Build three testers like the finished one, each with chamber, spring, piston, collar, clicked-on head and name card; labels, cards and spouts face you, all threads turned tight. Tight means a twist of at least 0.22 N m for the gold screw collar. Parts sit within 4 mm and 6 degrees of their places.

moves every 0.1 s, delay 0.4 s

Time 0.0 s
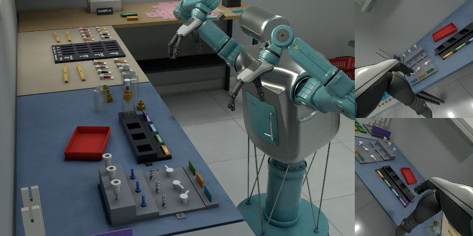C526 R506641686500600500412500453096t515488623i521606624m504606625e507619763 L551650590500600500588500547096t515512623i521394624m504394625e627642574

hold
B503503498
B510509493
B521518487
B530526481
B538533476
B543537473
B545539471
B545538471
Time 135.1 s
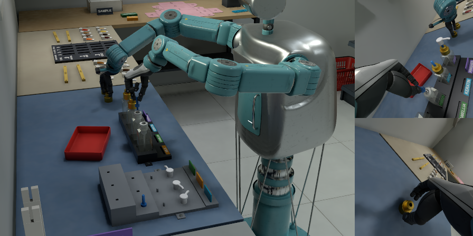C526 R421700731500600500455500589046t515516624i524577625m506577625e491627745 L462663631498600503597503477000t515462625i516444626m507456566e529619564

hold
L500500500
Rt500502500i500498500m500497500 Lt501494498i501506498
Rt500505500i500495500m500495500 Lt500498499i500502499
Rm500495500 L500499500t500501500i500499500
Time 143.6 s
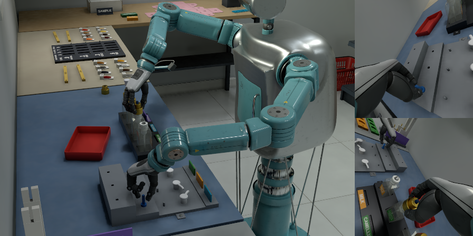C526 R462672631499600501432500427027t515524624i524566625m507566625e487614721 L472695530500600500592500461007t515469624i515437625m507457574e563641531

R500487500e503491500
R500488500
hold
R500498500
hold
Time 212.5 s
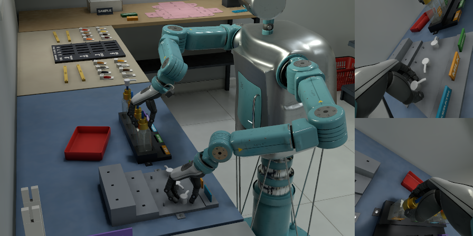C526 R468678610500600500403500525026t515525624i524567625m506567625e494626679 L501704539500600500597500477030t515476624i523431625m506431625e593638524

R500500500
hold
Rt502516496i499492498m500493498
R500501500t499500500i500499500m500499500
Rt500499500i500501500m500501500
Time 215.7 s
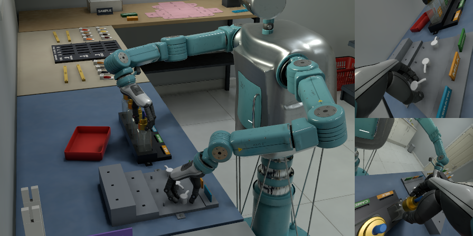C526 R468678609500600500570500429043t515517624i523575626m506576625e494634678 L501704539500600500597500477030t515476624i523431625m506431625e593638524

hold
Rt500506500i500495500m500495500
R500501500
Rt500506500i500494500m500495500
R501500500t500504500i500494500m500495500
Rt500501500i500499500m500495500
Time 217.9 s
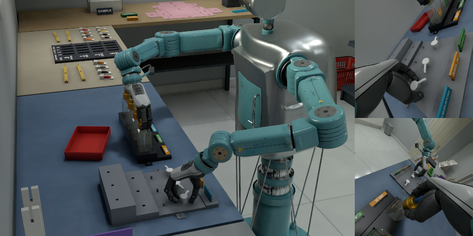C526 R468678610499600501529501404027t514525624i524568625m506566625e487633696 L501704539500600500597500477029t515475624i523431625m506431625e593638524

R501500500500543500500e502497490
R500500500499546500500
R500500499500551500500
R500500499500554500500e512493461 Li501500500
R500500499500554500500
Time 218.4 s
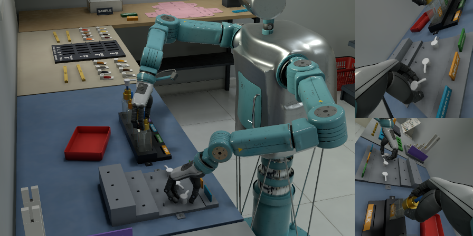C526 R468678610500600501453500412027t515526624i524568626m506567625e486622703 L501704539500600500597500477029t515475624i523431625m506431625e593638524

R500500499500554500500e516517455
R501500500500554500500i497482494
R501501501501539500500
R502501501501518500500
Rt512529490m499485494 Lt500501500
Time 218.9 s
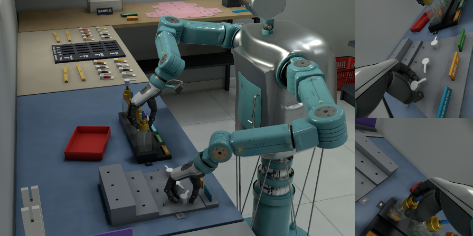C526 R468678610500600500402500483026t515526624i524568626m506567625e491620688 L502704539500600500597500477029t515475624i524431625m506431625e593638524

R500500501
R500500500t514530490
hold
R500500500500505500500
R500500500500511500500t515530489
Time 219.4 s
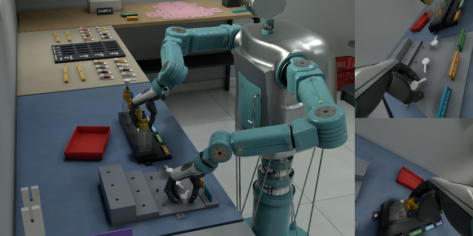C526 R468678610500600500407500536026t509526623i524567625m506567625e497626674 L501704539500600500597500477029t515475624i524431625m506431625e593638524

R500500500500511500500
hold
hold
R500501501t514528490i497485495m500487494 Lt500499500i500501500m500501500
Rt507513497i499493498m500494498 Lt500496500i500505500m500505500
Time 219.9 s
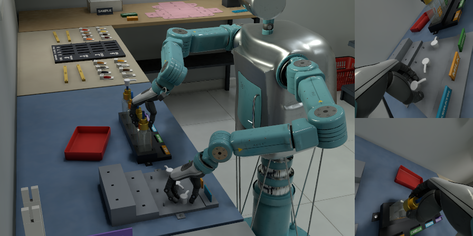C526 R468678610500600500410500543026t510526624i524567625m505567625e498626672 L501704539500600500597500477030t515476624i524431625m506431625e593638524

Rt499500500i500501500m500500501
R500501500t500499500m500501500 Lt500496500i499505500m500505500
Rt501499500i499502500m500501500 Lt500496500i499505500m500505500
R500500500t501499500i500502500m500502500 Li500505500m500505500
R500493500t501497500i500504500m500504500 Lt500496500i500505500m500505500
R500485500t504491500i500510500m500509500 Lt500496500i500505500m500505500
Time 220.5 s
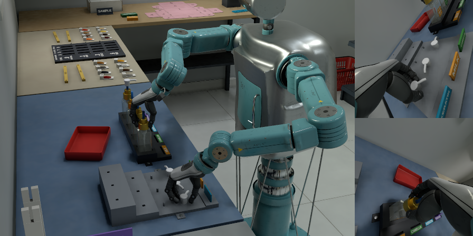C526 R468678610500600500411500545028t509524624i525567625m506568626e498627671 L501704539500600500597500477023t515473624i524435625m506435625e593638524

R500479499t504487500i499514500m500513499 L500500500t500501500i500505500m500501500
R499477502t504489500 Lt500496499i500502499m500502499
R495477514501499501500t502494500m501506500 Lt501488497i499504498m500505497
R490478528501496503500 L501499500t502481494i498507497m500508496
R484480540501494504500e480481544 L500492501i498508497m499508496
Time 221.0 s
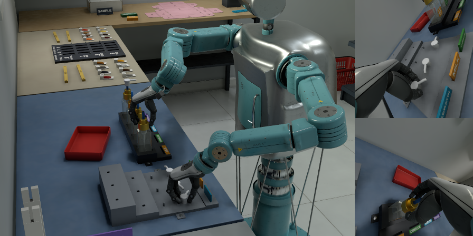C526 R468675610500600500411500546039t511519624i524574625m506574626e499625671 L501704539500600500597500477013t515470625i524441626m506441626e593638524

R482483546502492505500e484470552 L500483501t501483494i498510496m499510496
R482485549502491506500e488469554 L500471500500501500500
R482486550502491507500e491478557 L499461502500503500500e502497500
R481487550501490508500e494487559 L494457514500506500500t502483494i498509497m500509496e494490500
R482489551501489508500e497492561 L490460527500508500500e487487500
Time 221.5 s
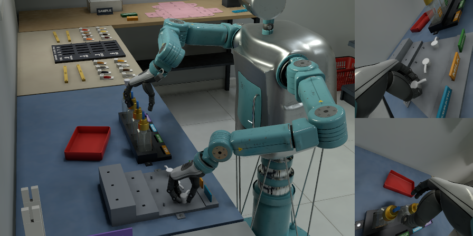C526 R464664620496600501409496542060t514509624i524584625m507584625e494618682 L501703539500600500597500477010t516467624i524442625m506442625e594637524

R482490551501488508500 L484464537500508500500
R481491551501488509500 L482472544500509499500
R481492551500488509500 L481476547500510500500
R481493551500488509500 L481479548500510500500
R481494552500488509500 L481480549501511500500e464489509
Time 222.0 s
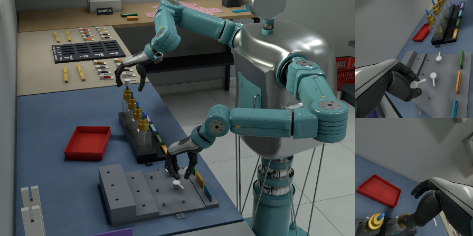C526 R454656647482598501405482524060t514509624i524584625m507584625e489607713 L499684544500600500595500469009t515467624i524443625m506442625e592633524

R481495552499488509500 L480482549501512500500
R481497553498488509500 L479483549500512500500
R480501553498489508500 L480485550500512500500
R480506552498490507500 L480485550500512501500e461490521
R482512549498491507500 L480486549501512501500e462489524
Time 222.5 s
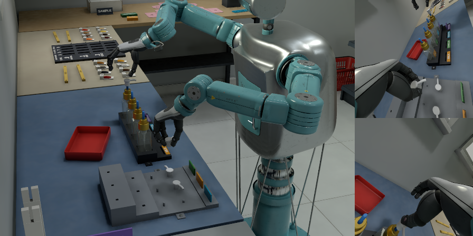C526 R443652674466594495406466502060t514509624i524584625m507584625e496612748 L489671569500600500588500453009t515467624i524443625m507442625e575629527

R487525537498492507500 L480487550501512500500
R492538522498493505500 L480488550500511500500
R496536509498495503500 L479488550500511500500
R499525503498497502500 L479489550500511501500
R501512500 L480490551500511501500e468493542
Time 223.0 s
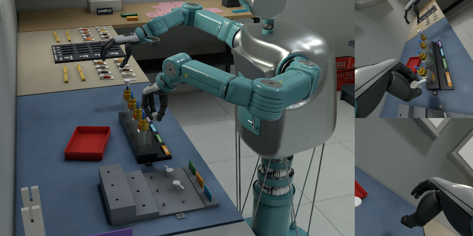C526 R433653701454588485413452485060t514509624i524584625m507584625e515625774 L479662595500600500575500434009t515467624i524443625m507442625e553623537

R500504500 L480491551500510501500t503483495e471492545
L479492551500509501500
L479495551501508500500
L480498550501508500500
L482502547500507501500
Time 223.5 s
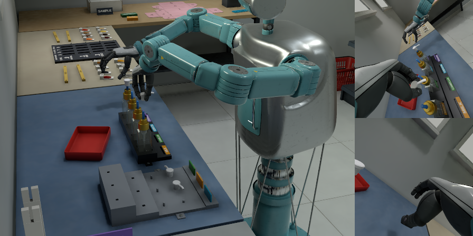C526 R431668706451584478418447480060t514509624i524584625m507584625e520632779 L468656622500600500560500420009t515467624i524443625m507442625e534620557

L487509531500504501500
L494513514500502501500
L498510502
hold
hold
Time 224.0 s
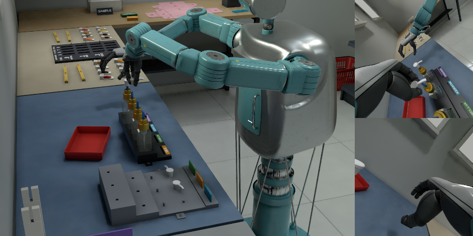C526 R430668706451584478418447480060t514509624i524584625m507584625e520632778 L457654649500600500547500412009t516467624i524443625m507443625e522620585

hold
Rt501501500
Rt516508501i501510499m500504501
Rt543531494i502528494m500516501
Rt553554478i502545483m499541496
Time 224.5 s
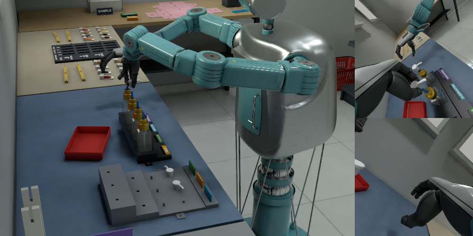C526 R430668706451584478418447480060t514509624i524584625m507584625e520632778 L456658653500600500545500411009t516467624i524443625m507443625e521622589

Rt536569460i502541479m498554484
Rt500566455i501525483m498543481
Rt484544469i500511490
Ri500507493m499510491
Rt492506498i500505494m500507492
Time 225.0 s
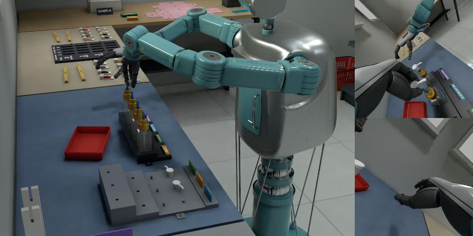C526 R430668706451584478418447480056t567548612i526622615m506615625e520632778 L455658653499600500545500411009t516467624i524443625m507443625e521622589

Rt496501501 L500501500
Rm500503497 L499503500500498500500
L499506500500497501500
L500508500500496502500e502498491
L500508499500496503500e502499489
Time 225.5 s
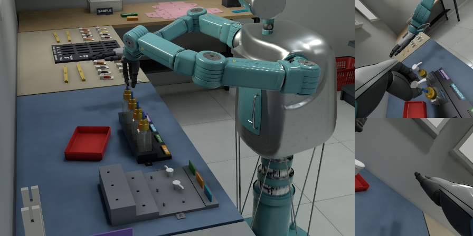C526 R430668706451584478418447480028t557603574i526642598m504651604e520632778 L455658653499600500545500411009t516467624i524443625m507443625e521622589

L500508499500497502500e501500493
L500509500e500504497
L500508500
L500508500
L500508499
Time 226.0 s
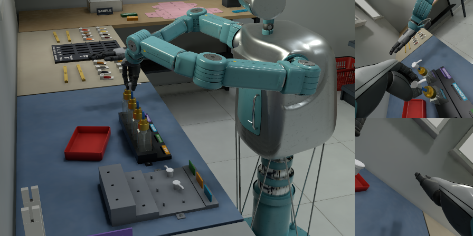C526 R430668706451584478418447480029t556604575i526643597m505653602e520632778 L455661653496600500550502414009t516467624i524443625m507443625e521622586

L500509499
L500508499
hold
hold
L500504500t502487496i498507498m499506498
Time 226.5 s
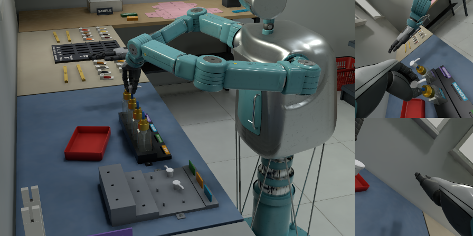C526 R431668706451584478418447480029t556604575i526643597m505653602e520632778 L455664653496600501551503414009t516467624i524443625m506443625e521624585

L500502500t501496499i499502499m500502499
Lt500501500i500499500m500499500
R500500500 L499502500t500501500i500499500
Lt500501500i500498500m500498500
L500501500t500502500i500498500m500498500
L500494500t500505500i500493500m500492500
